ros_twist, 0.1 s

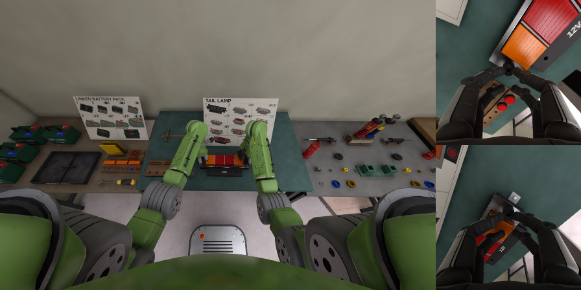R 496 -154 69, -3 4 -100, -82 -58 0, 13, tips 18 -14 147, 18 15 147, -18 14 147, -18 -14 146. L 499 101 69, -3 5 -100, -83 -55 0, 11, tips 18 14 147, 18 -13 146, -18 -13 146, -18 13 147. Base. Head 0 57. Camera 103 0 822, 54 0 -84, 0 -100 0

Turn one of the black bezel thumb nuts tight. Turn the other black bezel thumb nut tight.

right_twist: {linear: {x: -0.021, y: -0.034, z: 0.003}, angular: {x: 0.00, y: 0.00, z: 2.26}}
right_gripper: {position: 0.013}
right_thumb: {thumb_x: 0.000, thumb_y: 0.000, thumb_z: 0.000}
right_index: {index_x: 0.000, index_y: 0.000, index_z: 0.000}
right_middle: {middle_x: 0.000, middle_y: 0.000, middle_z: 0.000}
right_ring: {ring_x: 0.000, ring_y: 0.000, ring_z: 0.000}
left_twist: {linear: {x: -0.020, y: -0.029, z: -0.001}, angular: {x: 0.00, y: 0.00, z: 2.20}}
left_gripper: {position: 0.011}
left_thumb: {thumb_x: 0.000, thumb_y: 0.000, thumb_z: 0.000}
left_index: {index_x: 0.000, index_y: 0.000, index_z: 0.000}
left_middle: {middle_x: 0.000, middle_y: 0.000, middle_z: 0.000}
left_ring: {ring_x: 0.000, ring_y: 0.000, ring_z: 0.000}
cmd_vel: {linear: {x: 0.000, y: 0.000}, angular: {z: 0.00}}
head: {pan: 0.00, tilt: 0.00}
